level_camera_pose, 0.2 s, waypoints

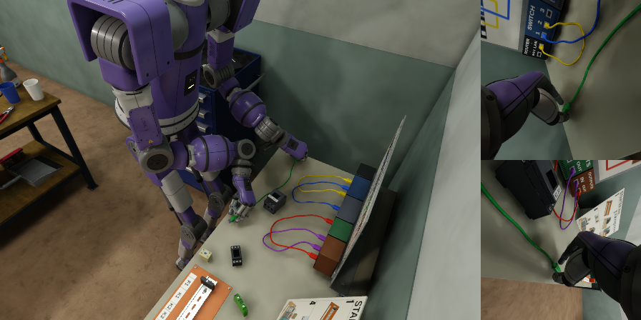R 0 838 586, -47 82 -33, 57 0 -82, 10, tips 15 29 124, 15 64 125, 6 43 74, -10 40 66. L 251 838 873, 30 82 49, -86 0 52, 10, tips 15 -29 125, 15 -64 126, 7 -44 74, -10 -40 66. Base. Camera 1526, 2 70 71, 100 -2 0
R500710396453582467557500418010t500500500i500500500m500500500r500500500 L563709468530582549414500552010t500500500i500500500m500500500r500500500 B500500500

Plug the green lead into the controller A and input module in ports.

R500711396453582467557500418010r500500499 L563710468529582549414500552010m500500499
